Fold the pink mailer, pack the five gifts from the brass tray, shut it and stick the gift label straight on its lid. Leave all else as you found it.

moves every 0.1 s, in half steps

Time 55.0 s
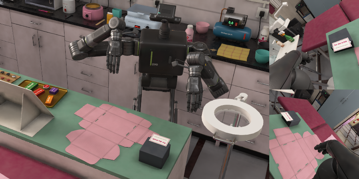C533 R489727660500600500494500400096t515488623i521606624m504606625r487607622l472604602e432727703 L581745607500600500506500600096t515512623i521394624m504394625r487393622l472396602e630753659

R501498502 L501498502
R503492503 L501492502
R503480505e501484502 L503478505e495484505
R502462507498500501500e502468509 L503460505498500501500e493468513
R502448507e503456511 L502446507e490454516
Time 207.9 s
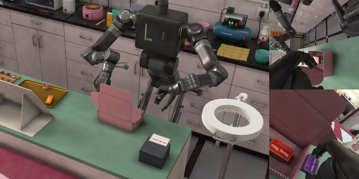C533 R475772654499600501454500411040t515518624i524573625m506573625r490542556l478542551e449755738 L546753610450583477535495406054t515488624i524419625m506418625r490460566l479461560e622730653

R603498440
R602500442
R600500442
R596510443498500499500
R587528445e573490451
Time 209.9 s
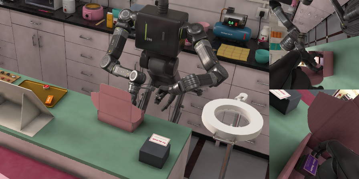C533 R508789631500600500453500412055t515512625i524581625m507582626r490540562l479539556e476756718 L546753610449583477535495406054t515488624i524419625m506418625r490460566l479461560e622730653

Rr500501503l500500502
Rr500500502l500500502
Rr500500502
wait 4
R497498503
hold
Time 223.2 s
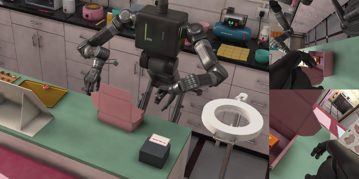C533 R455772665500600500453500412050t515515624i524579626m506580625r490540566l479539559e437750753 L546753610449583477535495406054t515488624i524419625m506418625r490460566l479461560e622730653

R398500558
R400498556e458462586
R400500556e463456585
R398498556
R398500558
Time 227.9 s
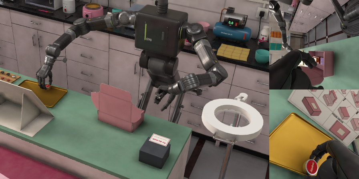C533 R379794707500600500453500412039t515512625i524567625m506566626r490540566l479539559e425730797 L546753610450583477535495406054t515488624i524419625m506418625r490460566l479461560e622730653

Rt501508499i500496499m500498498
Rt501515498i499493498m500496497r500500497l500500498
Rt501520497i499491497m499492497l501500497
Rr500500497
Ri499490498m500491498r500500497l501501497
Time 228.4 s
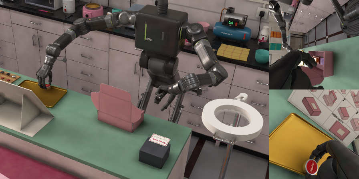C533 R379793707500600500453500412034t514516624i524565625m506565625r490540563l479539557e425730797 L546753610450583477535495406054t515488624i524419625m506418625r490460566l479461560e622730653

Rt502517497m500491497
Rr500500497l500500498
Ri498490497r500501497l500500498
hold
Rr500501497l500501498
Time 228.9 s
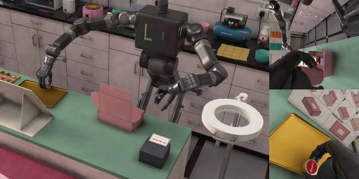C533 R379793707500600500453500412034t515516624i524565626m506565625r490541559l479540553e425730796 L546753610450583477535495406054t515488624i524419625m506418625r490460566l479461560e622730653

R501488502
R501464502
R507432498r500501499l500501499
R519406491
R545412477
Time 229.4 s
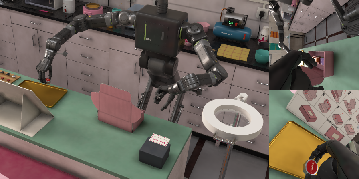C533 R381780706500600500453500412034t515516624i524565625m506565625r490542557l478541551e424724798 L545752611450583477535495406054t515488624i524419625m506418625r490460566l479461560e622730653

R577442460r499501499l500501499
R597472447
R604488443
R606492443
R606492443
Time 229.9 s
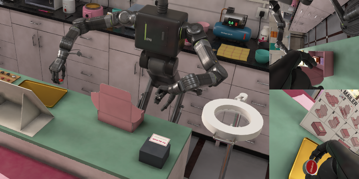C533 R405774692500600500453500412034t515516624i524565625m506565625r489543556l478542551e424728794 L546753610450583477535495406054t515488624i524419625m506418625r490460566l479461560e622730653

R606490443e506544446
R606492443e509544436
R606492445
R606492445
R604492445
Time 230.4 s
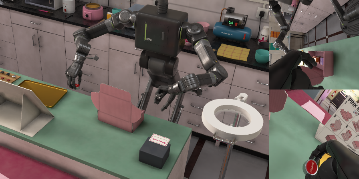C533 R432773678500600500453500412034t515516624i524565625m506565625r489543556l478542551e427740778 L546753610450583477535495406054t515488624i524419625m506418625r490460566l479461560e622730653

R606492443
R604492445
R604492445
R606494443
R606496443
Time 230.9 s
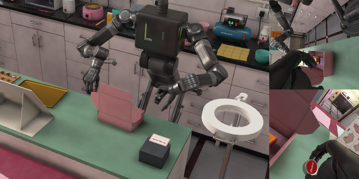C533 R458772663500600500453500412034t515516624i524565625m506565625r489543556l478542551e436750755 L546753610450583477535495406054t515488624i524419625m506418625r490460566l479461560e622730653

R604496443e553514409
R600498442e557508412
R600498442e562506413
R602500442e568504417
R600498442
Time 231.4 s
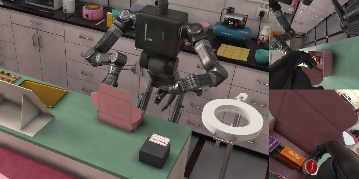C533 R484772648499600500453500412034t515516624i524565625m506565625r489543556l478542551e451752732 L546753610450583477535495406054t515488624i524419625m506418625r490460566l479461560e622730653

R600498442
R600502442
R598508441t500517497i499490497
R580524447
R548546461
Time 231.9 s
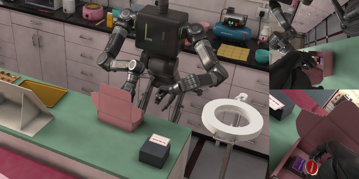C533 R508775633499600501453500412033t514516624i524565625m506565625r489543556l478542551e471751716 L546753610449583477535495406054t515488624i524419625m506418625r490460566l479461560e622730653

R516556479e521508497
R502546494
R496526501t501509499i499495499m500496499
R497512503t501500500i500500501m500499500
Rt500499500i500501500m500501500
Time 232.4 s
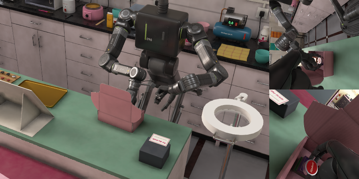C533 R508784631500600500453500412036t514515624i524565626m506565626r489543556l478542551e474752716 L546753610449583477535495406054t515488624i524419625m506418625r490460566l479461560e622730653

R499500502t500499500i500502500m500502500
Rt500498500i500502499m500502499
Rt500498500i500503500m500503500
Rt501493500i500512500m500512500r500500503l501498503
Rt501495500i500512500m500512500r500499504l500499503
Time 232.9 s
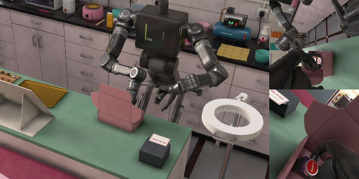C533 R509784631500600500453500412049t514510624i524574626m506574625r490542557l478541552e474753716 L546753610449583477535495406054t515488624i524419625m506418625r490460566l479461560e622730653

Rt501499500r500498507l500499503
Rt501503500l501497504
Rt501505500i499501500r500500504l501498504
Rr500500502
Rr500500502
Rl501500502
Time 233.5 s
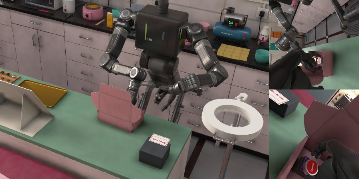C533 R508784631500600500453500412052t515513624i523580625m506580625r490541565l479539558e474753716 L546753610449583477535495406054t515488624i524419625m506418625r490460566l479461560e622730653

Rr500500502
Rl500500502
hold
R497498503
hold
R497498503
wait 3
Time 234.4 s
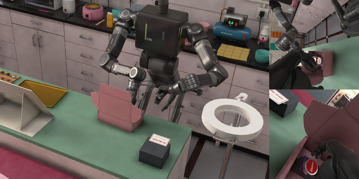C533 R508784631500600500453500412052t515513624i523580625m506580625r490541566l478539560e474753716 L546753610449583477535495406054t515488624i524419625m506418625r490460566l479461560e622730653

R504454516 L493496494
R505412528 L487496486
R490406537498492501500 L482494483
R473430538499484504500 L482494483
R464454536496474507500e443486520 L482496483
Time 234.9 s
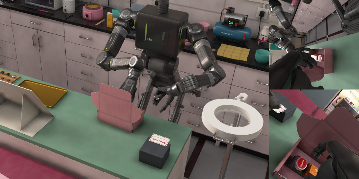C533 R506769637498600499458498409051t515513624i523580626m506580625r490541566l478539560e469750716 L543752607449583477535495406054t515488624i524419625m506418625r490460566l479461560e617728652

R466470528494466509500 L484496483
R466482526493462511500 L484496481
R467486524494460509500t500497500i500503500m500503500 L484494481
R467488524494460509500i500504500m500504500 L482494481
R465488524493462511500 L482496481
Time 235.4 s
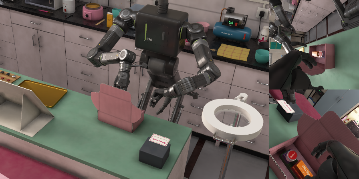C533 R498764643492599491489490401055t515512624i523582626m506582625r490541566l478539560e454748725 L539752601449583477535495406054t515488624i524419625m506418625r490460566l479461560e610725649

R464488526493462511500 L481496485
R464488526494462509500 L482498489
R465488524494462509500 L480500490
R465488524493460511500 L479504494
R463490523493460511500 L479506501
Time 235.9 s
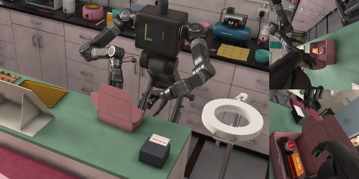C533 R489761648487597482524485404058t515511624i523584625m506584625r490541566l478539560e441745737 L534752598449583477535495406054t515488624i524419625m506418625r490460566l479461560e603722648

R462488525494462509500 L482504506
R465488524494462509500 L485504509500498500500
R465488524494462509500 L487502509
R465490524493462511500 L487504511
R463488521493462511500 L487504511t500501500i500499500
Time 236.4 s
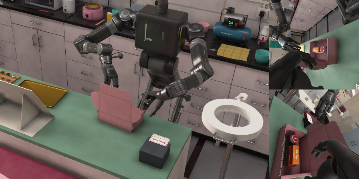C533 R479759653486595471556483419058t515511624i523584625m506584625r490541566l478539560e431739749 L530754599450583476536495407054t515488624i524419625m506418625r490460566l479461560e601724648

R462488519494462509500 L487504511
R460488516494462509500 L485502509499498502500
R460490512494460509500 L485502509
R460490510491460510500 L487504511
R459488506491460510500 L487504511
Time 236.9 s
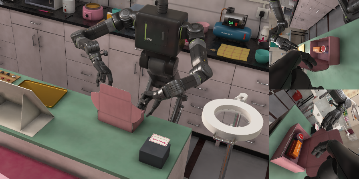C533 R469756656490592461581485443058t515511624i523584625m506584625r490541566l478539560e426733757 L526755601449583476536495407055t515488624i524418625m506418625r490460566l479461560e600726649

R460488504493462511500 L487504509
R461488498493462511500 L487502509498498499500
R460490494493460511500 L487504509
R461490492493460511500 L489504510
R461490490493460511500 L487504509m500499500
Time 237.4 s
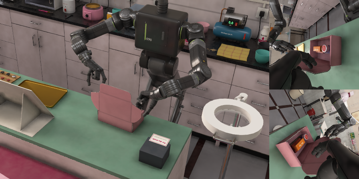C533 R459754655497588453596490475058t515511624i523584625m506584625r490541566l478539560e426731754 L523757603450583475537494407055t515488624i524418625m506418625r490460566l479461560e599727650

R462490488493462511500 L487502509
R462490486493462511500 L487502511
R462490486493462511500 L487502511
R462490486493462513500 L487504509499498502500
R462490486493462513500 L490502508499496502500m500501500
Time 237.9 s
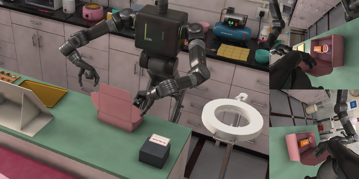C533 R449752651506585448600498509058t515511624i523584625m506584625r490541566l478539560e428728744 L519758605450583475538495408056t515489624i524418625m506418625r490460566l479461560e598729650

R467492485493464511500 L492502508499496502500t500499500m500500501
R486500474496472509500 L494502507499496502500i500501500m500501500
R510510461497484505500 L494502507499494502500
R538518456497496503500 L492500506499494502500
R556522461498504501500i500499500m500499500e519510476 L492500506498494501500t500499500
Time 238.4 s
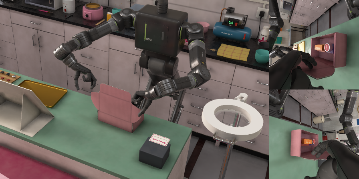C533 R448753643512583446596504528058t515511624i523584625m506584625r490541566l478539560e434725732 L517759606450582472542495409054t515488624i524419625m506419625r490460566l479461560e599731651

R563522467498508501500 L492500508e504500499
R562520471496512501500t500502500i500498500m500498500 L494500509499496502500
R555518473494520500500t500505500i500499500m500499500r500500499 L492500508499494502500
R545514479491524502500t500510500i500496500m500496500r500500498l501501498 L492502508
R526506488494518500500t500502500i500499500m500499500r500499500l501500500
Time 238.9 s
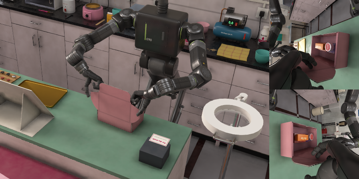C533 R461758635504581442599506515051t515515624i523581626m506581625r490541565l479538558e436730732 L515760607450581469546494411053t515487624i524419625m506419625r490460566l479462559e600732651

R518502496t500498500 Ll500499501
Rr500500501l500500502 Ll500499501
L495498505499500498500
hold
Ll499499502
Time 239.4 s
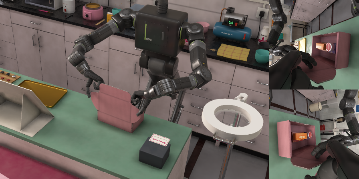C533 R462759635503580440599504511053t515513624i523581625m506581625r490540566l479538558e436731733 L515760607450581469547495412053t515487624i524419625m506419625r490460566l480462558e601732651

R510500501501508504500i500499500m500499500l499502503 L494500507497494497500t500497500i500501500m500501500
R514500504498522506500 L495500511494480498500t501493500i500503500m500503500r500499499l500499500
R515502506496532507500t500503500l499502502 L494500515494468500500t501488498i500506499m500506499r500500497l500499499
R519502507496536507500t500507500i500497500m500497500r500500499l500501501 L493500517494464500500t501484498i499509499m500508499r500500497l501499497
R519500507496536507500t500509500i500496500m500495500r500500497l500501499 L494500515494464500500t500503500i500501500m500501500r500500502l500499503
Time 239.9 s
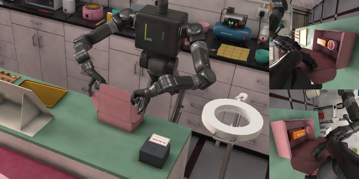C533 R464759636488578439599506488047t515517624i523579626m506580625r490540565l479539558e433734739 L514760609457579456565494424036t515476623i523426625m507423625r490460563l479461556e608736653

R517500507498536506500t500509499i500495499m500495499l501501498 L494500515494462498500t500508501i500497501m500500501r500500502l499499504
R511498507499538504500t501510498i500495499m500495499r500500497e490494516 L496500514496462499500i501497500m500500501
R513498507499538502500t500497500i500501500m500500501r500500502l500500502 L496500514496462499500t501504501i500499500r500500501l500500502
R514498508499538502500t501498501i500501501m500501501r500500503 L498500516499462498500t502499500i500501500l501500500
R519498507501538502500t501496501m500500501r500500502l500500502 L497498518499462498500t502489499i500504500m499502500r500499499l501500499
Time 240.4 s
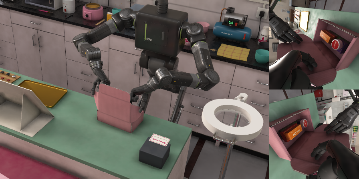C533 R466759638467577446590509457043t514518624i523576625m507575625r490540565l478539559e432733742 L514760612475578443586491449047t513486624i523423625m507425625r490460566l479461560e613739655

R523498508503536503500i500495500m500496500r500500501l500500501 L494498521499466498500t503480497i499508499m499506499r500500497l500500497
R528498510503534503500i500494500m500496500 L493498527499470496500t503476496i499510499m499509498l500500497
R528496510503518503500t501501500i500494500m500495500 L492498531500486494500t502482496i499507499r500500497
R524498511505492505500t500501500i500495500m500496500 L495500528498512493500t502485496i500508498m500508498r500500497l501499498
R517498513504472507500t500501500i500494500m500491500 L498500522496530493500t501492498i500505499m500505499r500500497l501499498
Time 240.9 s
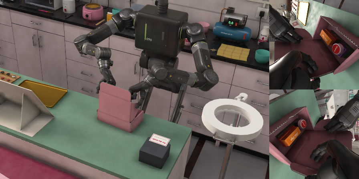C533 R472759640458578453584513447039t515515625i523568626m507569625r490540566l478539559e434734739 L513760617484578439589486457014t516465621i523436623m506436622r490460561l479460556e612739655

R513500512504464509500i500494500m500496500 L501500519496536493500t501491498i500505499m500505499r500500497l501499498
R510500509506466510500i500494500m500492500 L502500515497532489500t500496500i500501501m500501501r500500497l500500498
R504498507509470513500i500494500 L502498507495528486500t501493498i500502500m500501500l500500498
R498498506511474513500i500494500 L503498503495526486500t501497499i500499500m500499501r500499497l500500498
R497498505510476515500i500494500m500495500 L506498502493526486500t501494498i500501500m500501500l500500498
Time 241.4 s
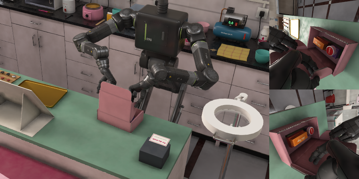C533 R473760641464577447593525473031t515514625i523559626m507560625r490540566l478539559e433731738 L514761619476578442573475437009t516463621i523439623m506438623r491460557l479459553e611736654

R499496504507480512500i500494500m500495500 L506496502495520488500t501494498i500501500m500501500r499499499l500499498
Ri500494500m500495500 L504496501498510493500t501489497i500506499m500506499r499499499
Ri500494500m500495500 Lt501489497i500506499m500506499r499498499l500499499
Rm500495500 Li500505499m500505499
R506504510493500502500t500510499i499497498m499499499 L503506511495500505500t500490497i499506499m500504499
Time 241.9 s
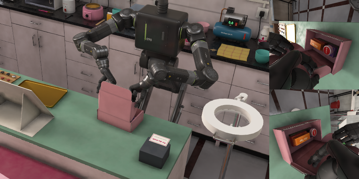C533 R473760642464577446593529480023t515514625i524551626m507552625r490540566l478539559e433729737 L514760619475577442568471432001t517459621i523442624m506445622r490458556l478458551e610734653

R512518524481500507500t500518497i498495497m499497497r500500497l501500498 L512518526483500510500i499507498r500499500
R519530538472500511500t501525495i498493496m499495496 L521530539475500516500t500489496m500503500
R522536541469500515500t501522495i499494497m500494496r500500497l501501497 L522538541472500519500t501488495i499507498
R523540537467498514500t502520496i499493498m500493498r500500497l501501497 L519542536472500521500t501487495m500502500
R522546533467498514500i499495499r500500497 L518546534472502521500
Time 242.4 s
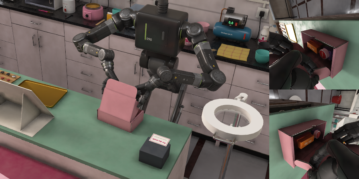C533 R476766649457556429590533472001t513528623i522543622m506544621r490540562l479540555e430737748 L518766626464557426573467439000t515460622i522444624m506448622r490457556l478458551e623742659

R521552530470498513500t504517496i499495499m499495500r500500497l500500498 L518554534473502518500t503486495m500502499
R519556528470496513500t506521494i499495498m499495499r500500497l500500498 L515558529471504517500t504483494m500502500
R516560525468496512500t507523493l500500498 L514560524470504519500t504482493m500502500
R515564523467496514500r500501497l500501498 L511562522472504519500i500505499
R514558518477498510500t506523494l500501498 L509550515477502515500i500507498m500503499
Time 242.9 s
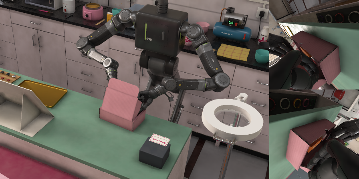C533 R479777654454529416587535465000t512528623i522539621m505540620r490541558l479541552e434750762 L521779632455532417576465446000t516454620i523445624m506449622r490457556l478458551e635753672

R511538513490498506500 L504524507t501490496
Rt504518495m500493497r500501499l500501499 L504508501496500501500t501490496i499507498
Rt503515495i498500499m501500499 Li499507498m499504499
Rr499502499 L504510499
Rt503516494 Lt501488495i499507497
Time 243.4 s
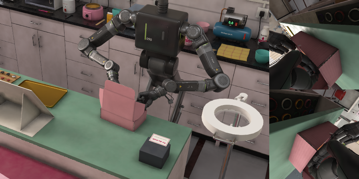C533 R480779655454526415587535464000t514536622i522543623m506544622r490542556l478542551e436753766 L521779632454528416577466447000t516454621i523447624m505450623r490457556l478458551e636755676

R501500498t503515495i499498499 L501500498500500500500i499507497m500504498
hold
Ri499496498 Li498507497
R500500500 Li498507498
Rt502513495i499496498 L502500501t501489495
Rt502512495i499497498 Lt501490495i499507497m500503498
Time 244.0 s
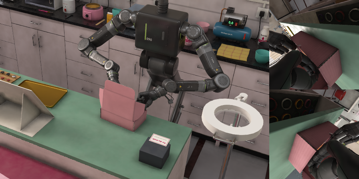C533 R480779655454527415587535464000t514537622i522545623m506544622r490543556l478542551e436753765 L521779632454528416577466446000t516454621i523447625m506450623r490457556l478458551e636755675

R500502500t501503498i501501500m500501500r500501498l500501498 L502500501498500499500t500498499i500503499m500499501r500499498l500499498
R500504500498500499500t500495501i502505502m500505503 L504504499496502501500t499506501i501498500m500496502
R500506500r500500501l501500501 L504506499496502501500i501498501r500500501l500500501
Rr500499503l501498503 Lr500501503l501502503
Rt501503499i501503501m500499499r500498505l501498504 Lt500497500i500501500m500501500r500502505l501502504
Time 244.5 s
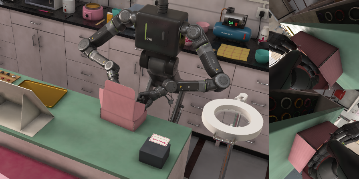C533 R480779655454525415587534464000t514533623i522545623m506549625r490542557l478541552e436754766 L521779632453526416577466447000t515460622i524446625m506446624r490457557l478459552e636755676

Rt502512496i500499500m500495497r500499503 Lt501488496i499506497m500505497r500501503
Rt503517494i499497499m499492495r500501500l500500501 L504506499t502483493i498508496m500508496r499500500l501500500
R498500499t502511497i500499500m500496498r500501497l500501498 L504502499t502486494r500499498l500499499
R498482501t501500500i501503501m500501501 L504482499t501496499i500502500m500502500l500499498
R498464501502500499500t501496501i502505502m501503502 L504464499501500498500t500501500i500500501m500499500r500500498
